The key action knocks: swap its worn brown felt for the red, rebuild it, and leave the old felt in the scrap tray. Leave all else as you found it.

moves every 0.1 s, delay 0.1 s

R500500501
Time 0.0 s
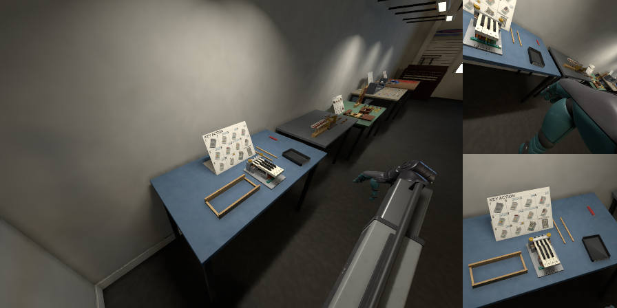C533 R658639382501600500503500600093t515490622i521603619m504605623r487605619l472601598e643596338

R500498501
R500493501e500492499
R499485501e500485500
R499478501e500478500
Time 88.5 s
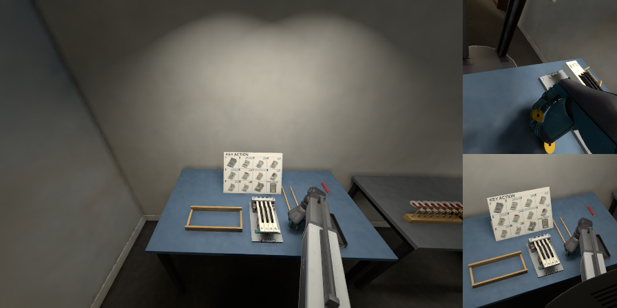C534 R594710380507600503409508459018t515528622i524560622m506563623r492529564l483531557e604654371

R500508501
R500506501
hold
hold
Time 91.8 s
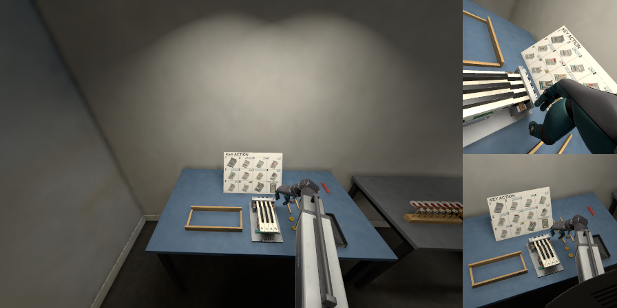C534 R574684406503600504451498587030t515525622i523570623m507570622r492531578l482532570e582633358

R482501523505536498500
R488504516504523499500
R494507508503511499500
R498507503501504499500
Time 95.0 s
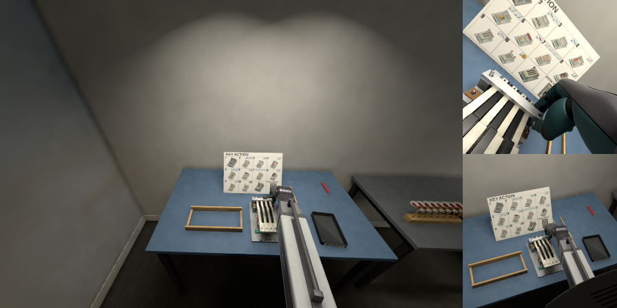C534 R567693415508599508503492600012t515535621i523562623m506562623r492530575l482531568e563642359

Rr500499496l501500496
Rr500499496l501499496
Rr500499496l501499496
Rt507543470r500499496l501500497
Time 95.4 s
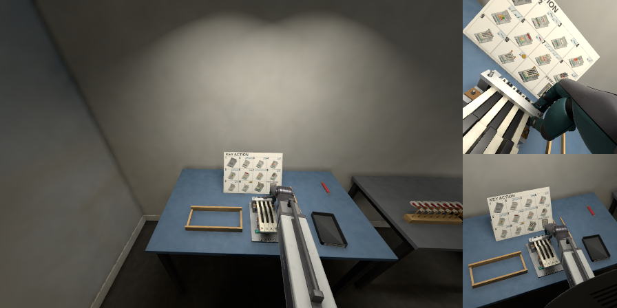C534 R567693415508599508503492600011t516535621i525561623m507562622r492529571l484530562e563642359

R500496501500500502500r500499496
R500493501500500503500r500499496l500501498
R501492501500500504500
R501493501500500503500
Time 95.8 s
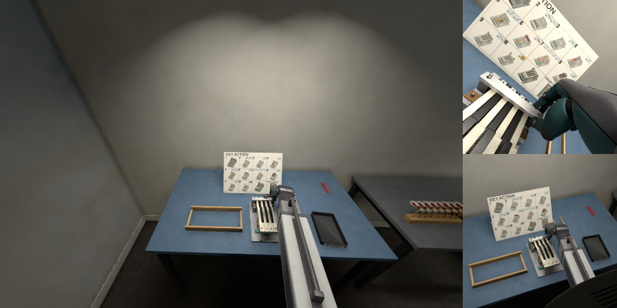C534 R567692415505600508503492600011t515535621i525561623m507561622r492528567l484531558e563641359

R501495501501500502500r500500497l500500499
hold
hold
hold
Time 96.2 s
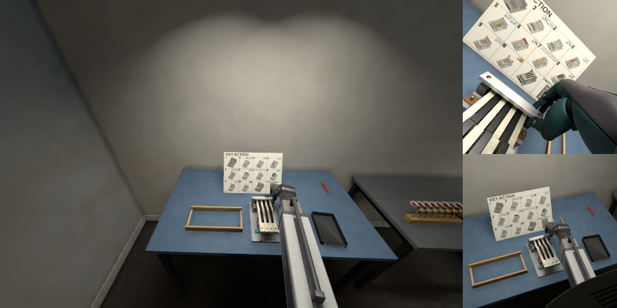C534 R567690415503600509504491600011t516535621i525561623m507561622r492528565l483531557e564640359

hold
R500492501
R502484501
R514482501
R527485501
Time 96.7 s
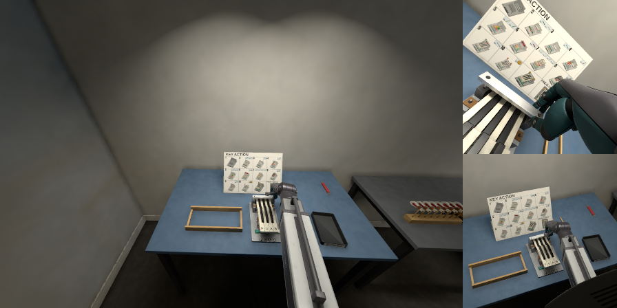C534 R568686415503600509504491600011t515535621i525561623m507562622r492528565l483531557e565637359

R540491502499500501500
R549497502
R554500502
R554500502
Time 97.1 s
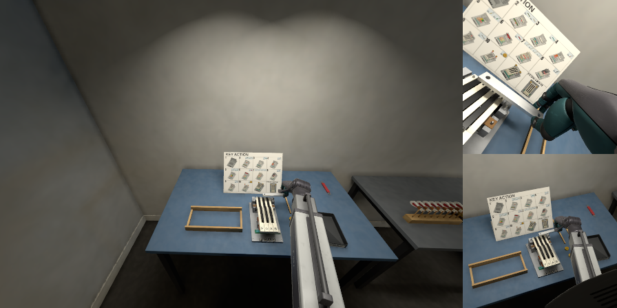C534 R585683416502600508503492600011t515535621i525561623m507562622r492528565l483531557e578634360

R553500502
R553501502
R552506502
R548513502
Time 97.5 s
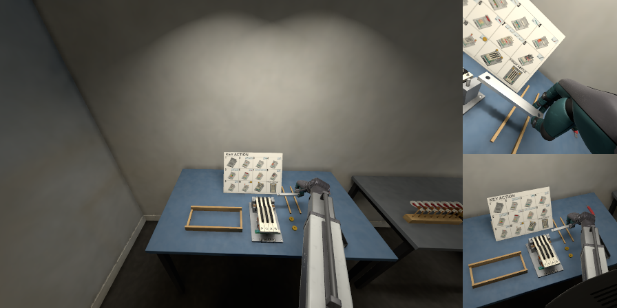C534 R608683416502600508503492600011t515535621i525561623m507562622r492528565l483531557e597634362

R533528501499501499500
R517541501t508543470i494474489r499501498
R505544501
R501538500500500500500
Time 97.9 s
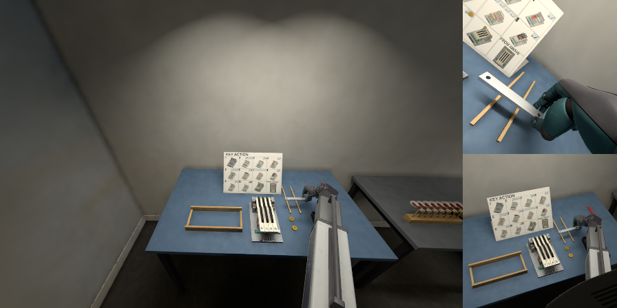C534 R620696417502600507504493600011t515535621i524561623m507561622r492528564l483531556e609643364

R500526500
R500516500
R499507500
hold
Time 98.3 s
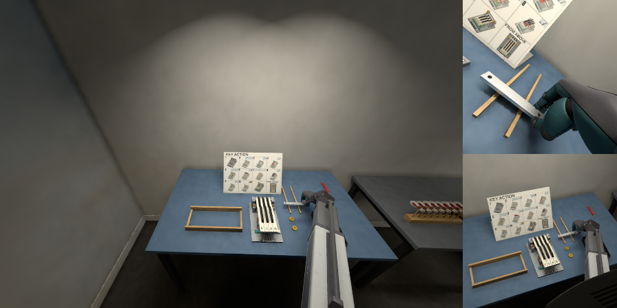C534 R620706417502600507504493600011t515535621i523561623m507561622r492528564l483531556e609653364

hold
R500500501
hold
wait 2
R500506500
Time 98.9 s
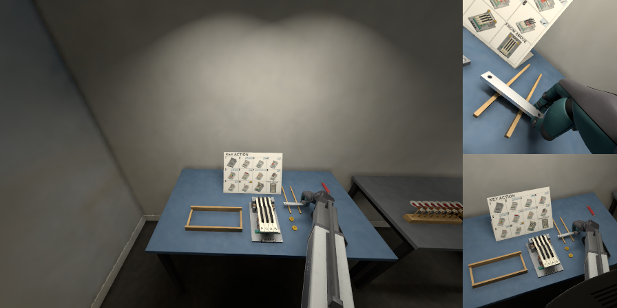C534 R620706417502600507504493600011t515535621i523561623m507561622r492528564l483531556e609654364

R500512500499499501500
R500513500
R500510501
R500505501
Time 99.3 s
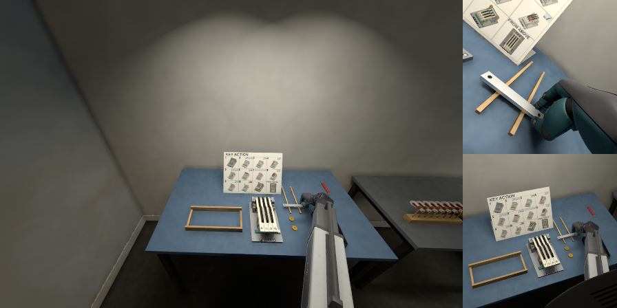C534 R619711416501600506503494600011t515535621i523561623m507561622r492528564l483531556e610657365

hold
R500500500
hold
Rt506534481i497480493m498481490
Rt502513495i499493498m499493497r500500499
R500501501t500499500i500501500m500501500r500500501
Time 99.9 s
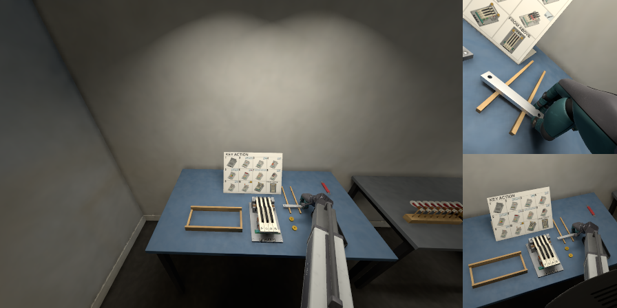C534 R620712416502600506503494600011t515535621i523561623m507561622r492528564l483531556e610658365

Rr499500500
Ri500501500m500501500r500500499
Rt500500499m500501500r500500499
Rt500498500i500503500m500503500
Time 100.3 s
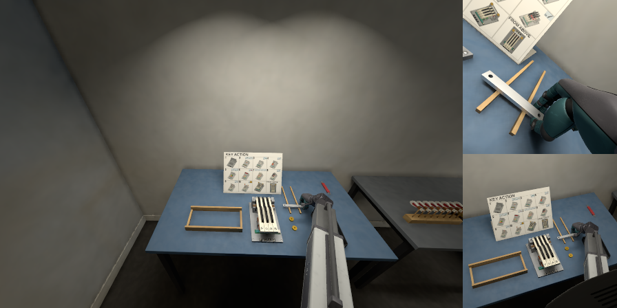C534 R620712417501600506503494600016t516532622i524563623m507563623r492528565l483531556e610658365

Rt500493500i500507500m500507500r500500503l500500503
Rt500490500i500510500m500509500l500500505
Rt500493500i500507500m499505500r500502508l500501510
R500500500i500502500r500501506l500501506
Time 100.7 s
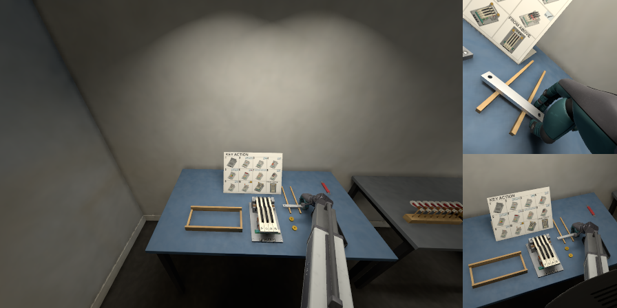C534 R620712417501600506503494600028t515527622i524570623m507570623r492528567l483531559e610658365

R500499500t500503500i500498500m499498500r499503509l500502510
R500490500t500505500i500495500m500495500
R500479501i500492500l500501505
R500466501t500504500i500495500m500495500
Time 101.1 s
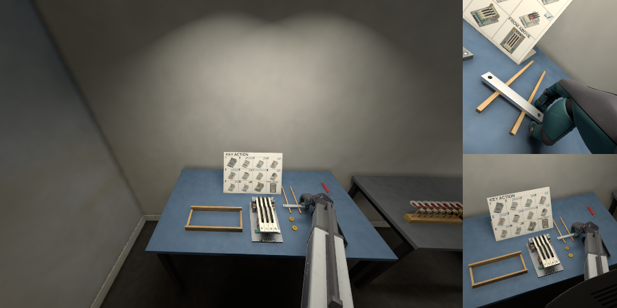C534 R619710416501600506503494600029t515526622i524571623m506570623r491531577l482532569e610657364

R500455501500499499500t500503500i500495500m500495500
R497449499500497500500i500496500m500495500
R493450498500495500500t499503501m500497500
R486467495499489500500t500499500i500499500m500499500
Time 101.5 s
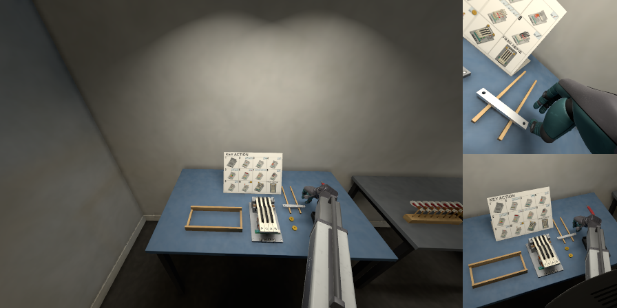C534 R619693416502600506501494600019t516530622i524564623m506563623r491532579l482532570e609642364

R478486492499483500500t501509497i499495499m500495498r500499498l500500499
R475498491499481501500t500501500i500499500m500499500r500500499l500500501
R475501491499480501500t500505499i500497499m500498499l501500500
R475501491499480501500t499498501i501502500m500503501l500500501
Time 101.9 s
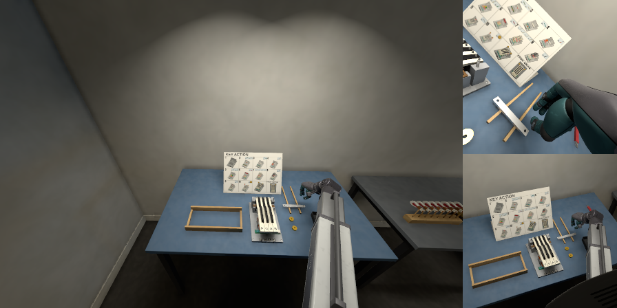C534 R611684413501600505481495598010t516535620i523560622m506560622r491531578l482532570e607634362

R474501490499480501500m500502501
R474501490499480500500
R475501490499480500500t500499501
R474501491499480501500
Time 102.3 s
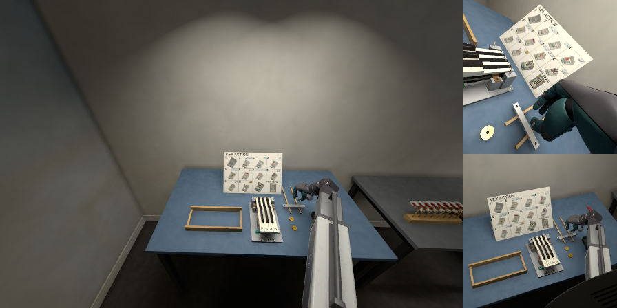C534 R600684409500600504454496589013t515533621i524561622m506562623r491532578l481532570e605634362

R474501491499480501500
R474501491499480500500
R474501490499480500500
R474502490499480500500
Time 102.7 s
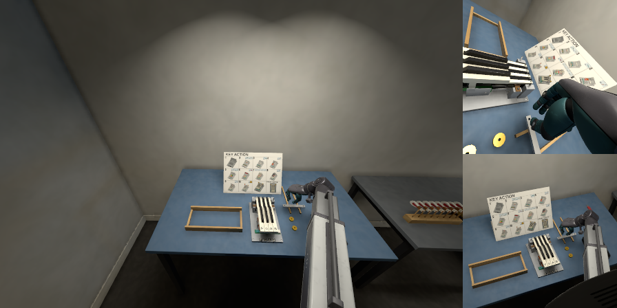C534 R590684404500600503431497572014t515533622i524562622m506562623r491532578l481532570e601634363

R475502491499480500500
R475501491499480500500
R474500491499481500500
R474501490499481500500
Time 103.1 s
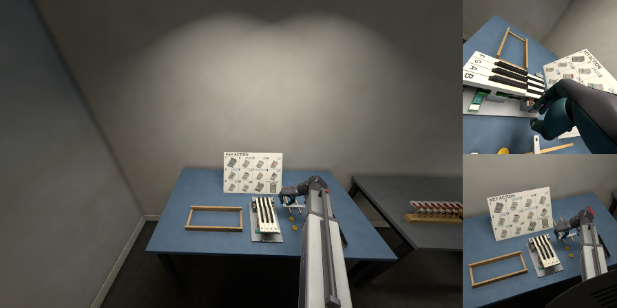C534 R579684400500600502413499549014t515533622i524562622m506562623r491532578l481532570e595633366

R474501490499480500500
R475501491499480500500
R475501491499481500500
R478501491499483500500
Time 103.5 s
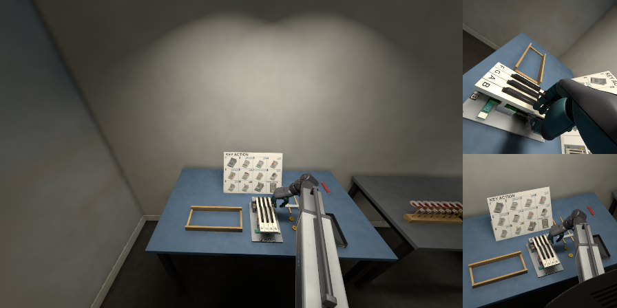C534 R568684396500600502403500523014t515533622i524562622m506562623r491532578l481532570e588633369

R481501493499485500500
R487502496499490500500
R493504498499494500500
R497504499
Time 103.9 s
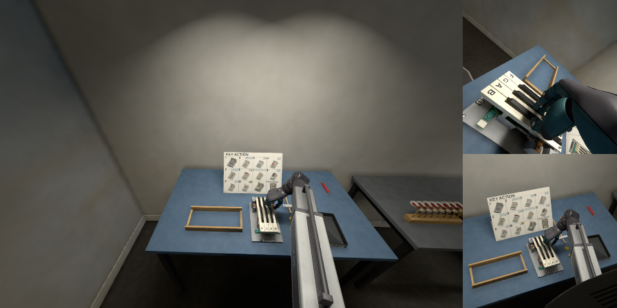C534 R560685392501600501400501502014t515533622i524562622m506562623r491532578l481532570e581633372

hold
hold
R501500501
hold
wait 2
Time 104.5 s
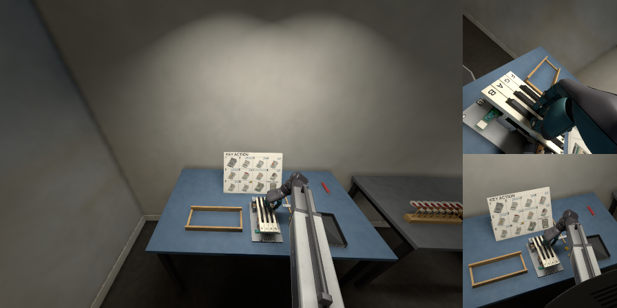C534 R559686392501600500400501500014t515533622i524562622m506562623r491532578l481532570e580634372

R501506500
R501512500500500501500
R501513500
R500511501
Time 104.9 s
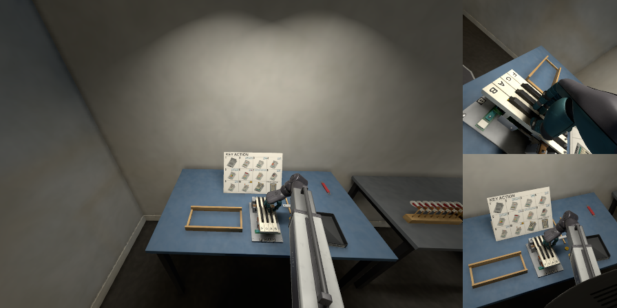C534 R559689392500600500400500499014t515533622i524562622m506562623r491532578l481532570e580636372

R500506501
hold
hold
hold
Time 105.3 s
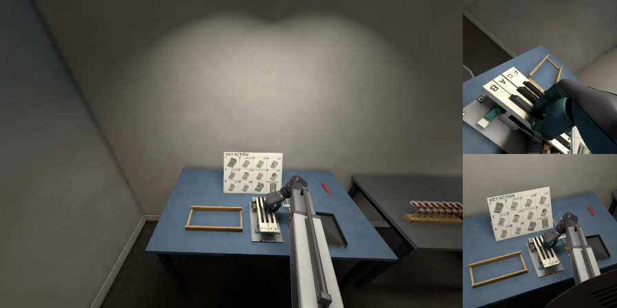C534 R559691392500600500400500499014t515533622i524562622m506562623r491532578l481532570e580639372

Rt500504500m500496500
Rt500506500i500499500m500495500
Rm500495500
Rt500501500m500499500
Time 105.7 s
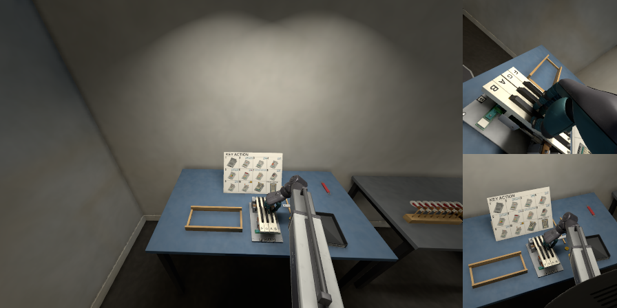C534 R559691392500600500400500499009t515536623i524561622m506559623r491532578l481532570e580639372

Rt500500499i500499500
hold
Ri500499500
Ri500498500
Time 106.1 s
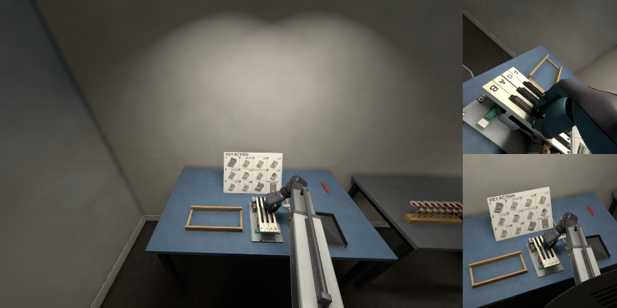C534 R559691392500600500400500499010t515535622i524560622m506559624r491532578l481532570e580639372

hold
Ri500496499
Rt500502499i499499499m500498499
Rt501507498i499497499m500496498r500499498l501500499
